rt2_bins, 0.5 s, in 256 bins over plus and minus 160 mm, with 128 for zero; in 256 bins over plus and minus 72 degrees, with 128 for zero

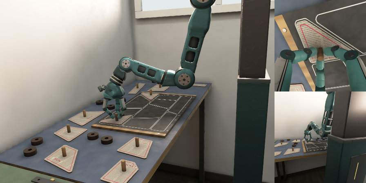R 457 115 864, 0 0 -100, -73 -69 0, 18, tips 0 -17 151, 15 9 150, -15 9 151. Base. Camera -77 1104 1287, 38 -89 -27, -93 -37 -6

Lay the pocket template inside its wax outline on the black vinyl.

0 128 128 152 128 128 128 173 128 122 129 133 131 128 123 131 129 128 128 128
